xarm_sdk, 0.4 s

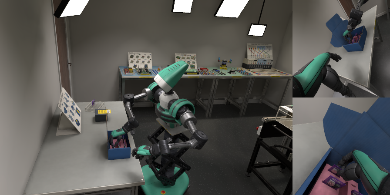R 564 131 921, 21 -3 -98, 95 -22 21, 0, tips 15 40 124, 25 54 126, 6 53 125, -10 43 56, -22 42 51. L 491 458 1023, 9 -18 -98, -48 85 -20, 96, tips 15 12 123, 23 -106 124, 6 -106 125, -10 -40 66, -21 -39 60. Base. Camera 935 1327 1845, -42 -82 -40, -90 43 7
right.set_servo_cartesian([563.5, 131.3, 921.3, 167.7, -0.9, 77.5])
right.set_gripper_position(0)
right.move_thumb(15.4, 39.6, 124.3)
right.move_index(24.7, 53.7, 125.8)
right.move_middle(5.5, 53.4, 125.4)
right.move_ring(-9.8, 42.9, 56.1)
right.move_little(-21.9, 41.9, 50.7)
left.set_servo_cartesian([490.5, 457.9, 1023.1, -168.2, -0.5, -150.5])
left.set_gripper_position(850)
left.move_thumb(14.7, 12.0, 122.9)
left.move_index(23.5, -105.6, 124.0)
left.move_middle(6.1, -106.4, 125.3)
left.move_ring(-10.1, -40.3, 66.0)
left.move_little(-21.5, -38.8, 59.6)
base.move(0.0, 0.0, 0.0)

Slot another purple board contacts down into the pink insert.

right.set_servo_cartesian([564.0, 131.3, 918.4, 167.8, -0.9, 77.4])
right.set_gripper_position(84)
right.move_thumb(15.4, 32.7, 124.3)
right.move_index(24.3, 60.6, 125.4)
right.move_middle(5.8, 60.0, 124.9)
right.move_ring(-9.9, 42.1, 57.5)
right.move_little(-21.7, 40.9, 52.7)
left.set_servo_cartesian([491.2, 458.0, 1022.8, -168.3, -0.5, -150.5])
left.move_thumb(14.7, 12.1, 122.8)
left.move_index(23.4, -106.1, 123.8)
left.move_middle(6.1, -106.6, 125.3)
left.move_ring(-10.2, -40.4, 65.9)
left.move_little(-20.8, -38.9, 60.0)
base.move(-0.1, 0.0, 0.0)
